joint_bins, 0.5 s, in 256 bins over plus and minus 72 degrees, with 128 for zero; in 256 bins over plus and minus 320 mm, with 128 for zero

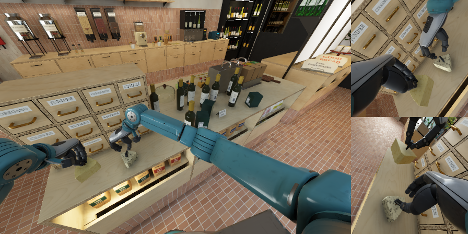R joints 62 -6 -58 57 62 -66 -29, 495 127 116, -1 -1 -100, 20 98 -1, 26, tips 15 26 124, 21 68 125, 4 68 125. L joints 27 43 -20 133 34 -99 42, 422 251 191, 1 0 -100, -100 0 -1, 3, tips 15 -38 124, 21 -55 126, 4 -56 125. Torso joints 431. Base. Camera 114 -22 597, 73 -21 -65, -27 -96 0

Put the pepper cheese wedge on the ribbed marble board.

130 128 122 125 133 133 127 70 128 128 128 128 128 128 128 128 128 127 128 128 128 128 128 128 0 128 128 128 128 128 128 128 128 128 128 128 128 128
